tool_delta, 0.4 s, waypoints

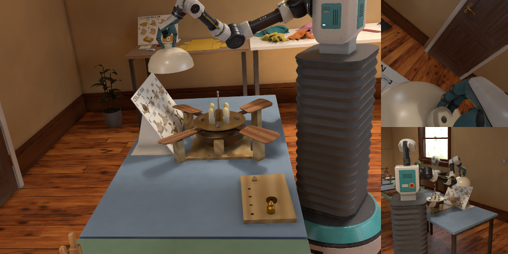R -137 352 1898, 1 100 1, -99 1 13, 30, tips 15 25 124, 24 71 125, 6 70 125, -10 43 56, -22 42 51. Base. Camera 1524, -4 38 92, 100 9 0

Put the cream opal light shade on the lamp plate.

R501498497500500500485t503525491i498486496m500488495r500499500l500500500 B523540478
